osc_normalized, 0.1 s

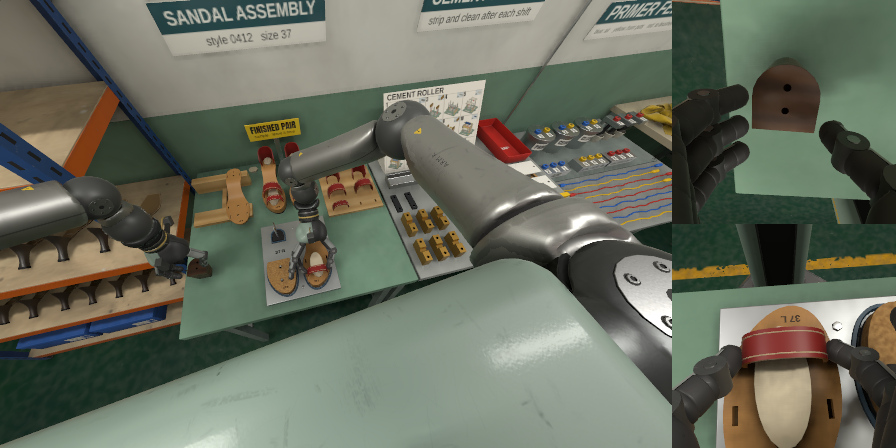R 375 -49 58, -71 11 -70, 12 99 4, 56, tips 0 -38 145, 23 78 145, 0 36 147, -23 79 144. L 486 298 89, 0 1 -100, -11 -99 -1, 50, tips 0 35 145, 23 -33 147, 0 -33 147, -23 -32 146. Base. Head -19 58. Camera 120 -21 708, 50 -17 -85, -33 -94 0

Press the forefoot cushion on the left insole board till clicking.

[0.002, 0.001, 0.002, 0.000, 0.000, 0.000, 0.35, 0.000, 0.000, 0.000, 0.000, 0.000, 0.000, 0.000, 0.006, 0.000, 0.000, 0.000, 0.000, 0.000, 0.000, 0.000, 0.000, 0.000, 0.000, 0.20, 0.000, 0.000, 0.000, 0.000, 0.000, 0.000, 0.000, 0.000, 0.000, 0.000, 0.000, 0.000, 0.000, 0.000, 0.000, 0.000, 0.000]
